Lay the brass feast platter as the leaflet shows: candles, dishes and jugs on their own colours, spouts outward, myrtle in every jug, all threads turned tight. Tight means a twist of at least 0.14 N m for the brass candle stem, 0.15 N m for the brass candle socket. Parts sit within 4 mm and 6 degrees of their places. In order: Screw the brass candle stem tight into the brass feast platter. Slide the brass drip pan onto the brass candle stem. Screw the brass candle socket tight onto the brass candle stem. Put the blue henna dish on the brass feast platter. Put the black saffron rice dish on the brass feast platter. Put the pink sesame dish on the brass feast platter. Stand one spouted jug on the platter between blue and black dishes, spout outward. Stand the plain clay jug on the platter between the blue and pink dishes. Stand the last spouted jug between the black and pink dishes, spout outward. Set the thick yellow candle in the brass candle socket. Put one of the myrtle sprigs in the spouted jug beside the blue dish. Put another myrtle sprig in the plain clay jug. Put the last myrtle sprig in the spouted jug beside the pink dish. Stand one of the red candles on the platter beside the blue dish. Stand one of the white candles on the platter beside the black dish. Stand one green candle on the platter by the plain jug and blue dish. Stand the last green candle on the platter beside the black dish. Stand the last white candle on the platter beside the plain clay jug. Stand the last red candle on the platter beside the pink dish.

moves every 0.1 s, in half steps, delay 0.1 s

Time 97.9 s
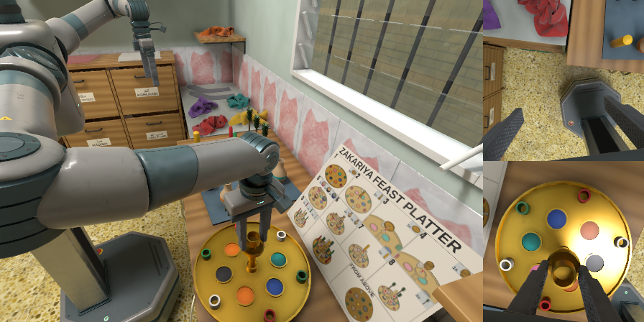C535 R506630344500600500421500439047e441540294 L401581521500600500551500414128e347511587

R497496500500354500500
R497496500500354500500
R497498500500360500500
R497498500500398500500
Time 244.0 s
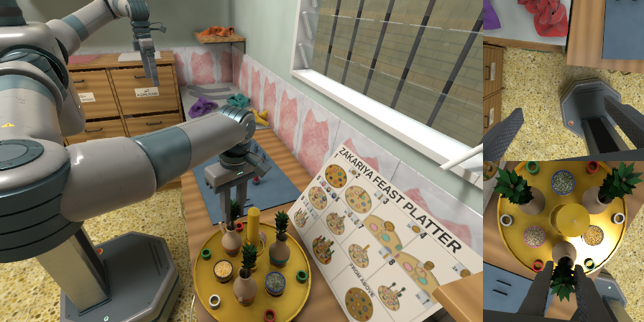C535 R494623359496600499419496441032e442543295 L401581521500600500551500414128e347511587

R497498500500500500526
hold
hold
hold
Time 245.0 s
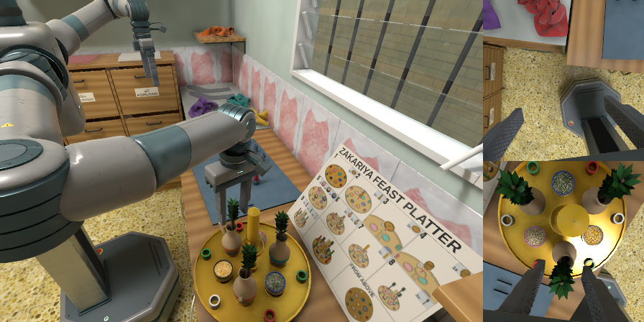C535 R494620359496600499419496441058e442543295 L401581521500600500551500414128e347511587

R497388503
R503370506
R515364517499502501500
R532374533499506501500
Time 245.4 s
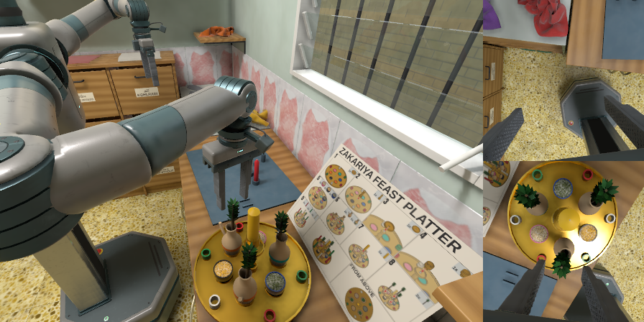C535 R494603359497600499419497441058e443541295 L401581521500600500551500414128e347511587

R556418557499508501500
R575468577500512500476e585462576
R579514597500512500500e590472583
R572540610500514497500e587478589
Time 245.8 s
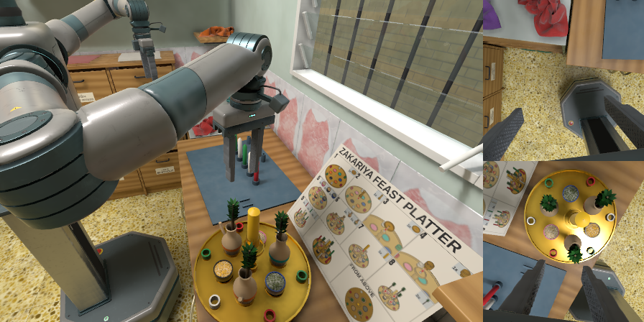C535 R504591368496600499417496445036e455536305 L401581521500600500551500414128e347512587

R555556619500514497500e584486594
R538562625498514496500
R524564631501514496500
R513564634501514496500
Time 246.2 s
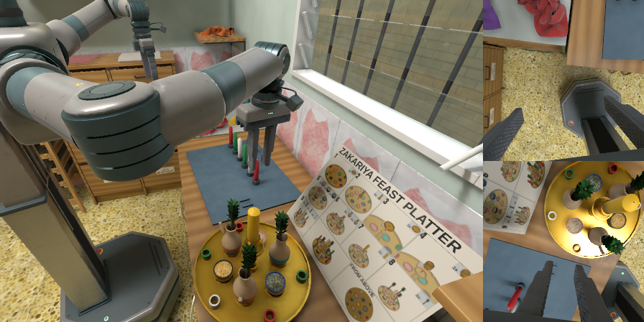C535 R513600386496600498413496452034e467534320 L401581521500600500551500414128e347512586

R506566636501514496500
R500566636501514496500
R498564636501514496500
R496562634503514497500
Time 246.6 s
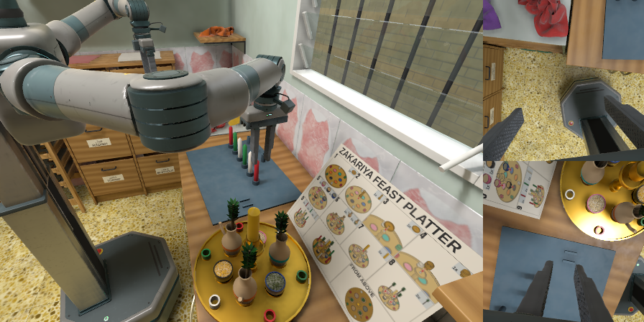C535 R515610408498600498409497459034e477536336 L401581521500600500551500414128e347512586

R496556623503514497500
R495550609503514497500
R498538586501514496500e527514579
R496530565501512496500e520508563
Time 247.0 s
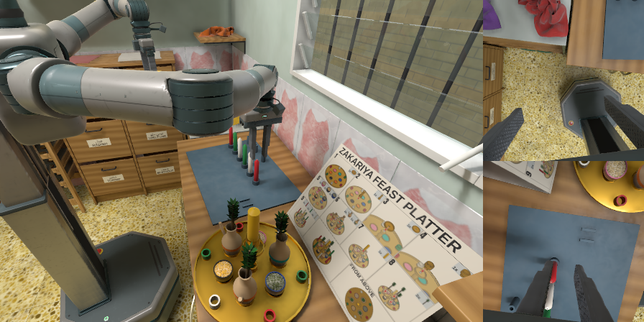C535 R515619427499600499406498466034e484539351 L401581521500600500551500414128e347512587

R497520544503512497500
R496512527
R498504514501506499500
hold
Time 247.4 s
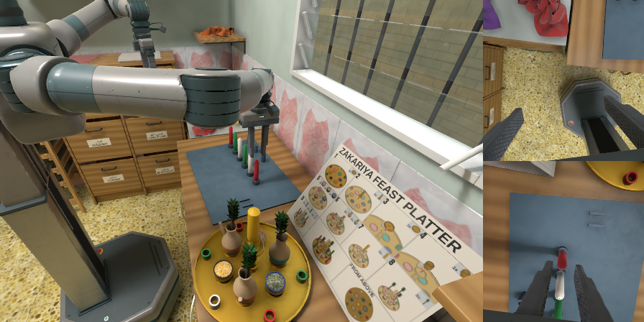C535 R514623434500600500404500472034e485539356 L401581521500600500551500414128e347511587

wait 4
R499498499
R500498497
hold
hold
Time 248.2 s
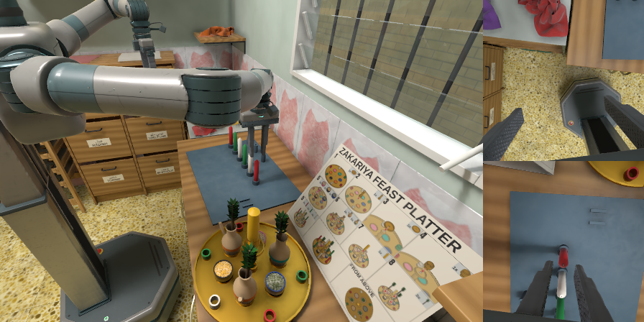C535 R515623435500600500404500472034e485539356 L401581521500600500551500414128e347511587

hold
R497510500
R497522500
R496540499
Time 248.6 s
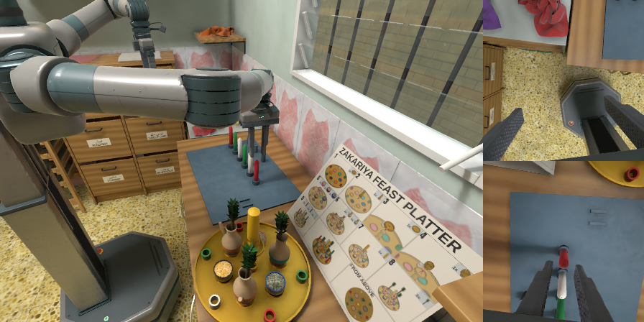C535 R515624435500600500404500472034e485540356 L401581521500600500551500414128e347511587

R499550499
R497556497
R499552499
R497540500
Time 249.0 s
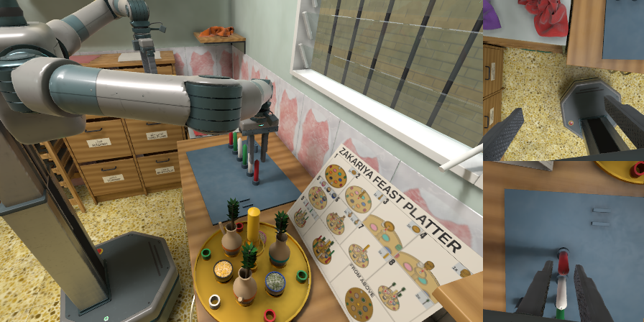C535 R515633434500600500404500473034e486544357 L401581521500600500551500414128e347511587

R497528500
R497514500
R497508500
hold
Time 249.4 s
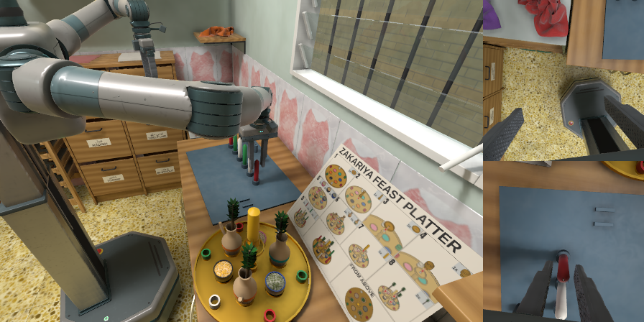C535 R515637434500600500404500473034e486546357 L401581521500600500551500414128e347511587

hold
hold
R497498500500500500466
hold
hold
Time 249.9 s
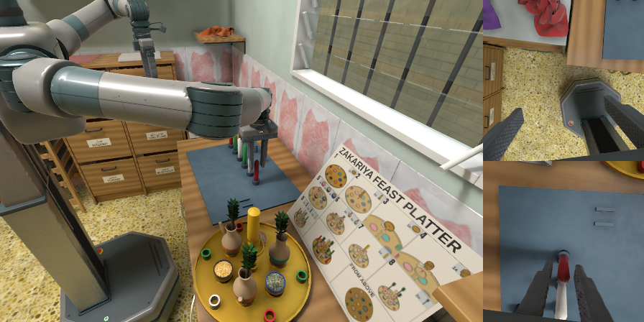C535 R515637435500600500404500472019e486546358 L401581521500600500551500414128e347511587

hold
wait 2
R499486499
R499472499
R500446497
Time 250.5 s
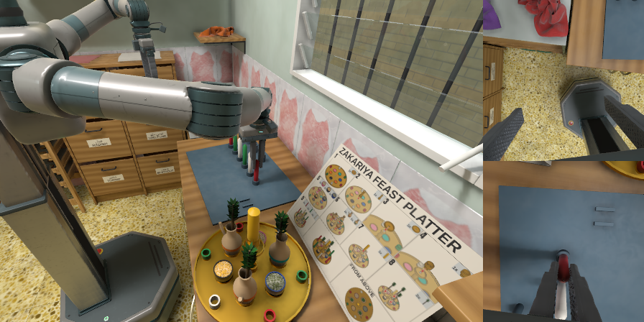C535 R515636435500600500404500472017e486546357 L401581521500600500551500414128e347511587

R503426489
R515408467
R530402440e488456458
R547416413e482460444
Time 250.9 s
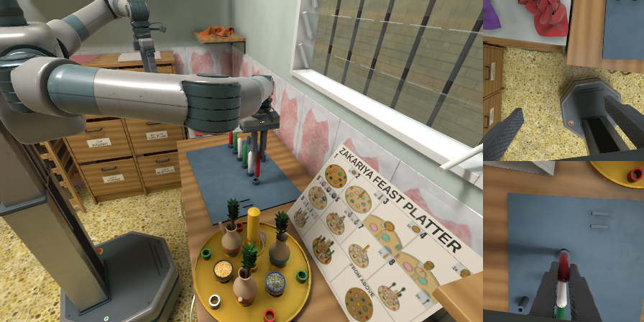C535 R517623431500600500404500472017e484540353 L401581521500600500551500414128e347511587

R560438391
R566464378
R569480372
R571492371
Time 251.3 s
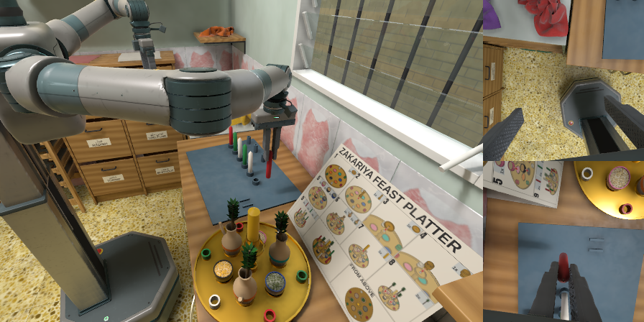C535 R527615413500600500404500472017e480537342 L401581521500600500551500414128e347511587

R569498370
R569500370
R569500370e482502466
R565500368
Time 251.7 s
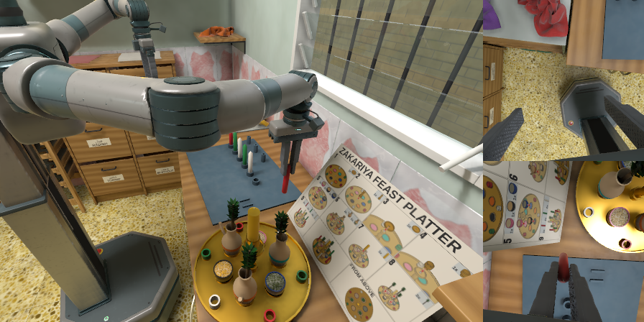C535 R538616392499600500404499472017e477538334 L401581521500600500551500414128e347511587

R562502366
R553502363
R546502359
R532502356
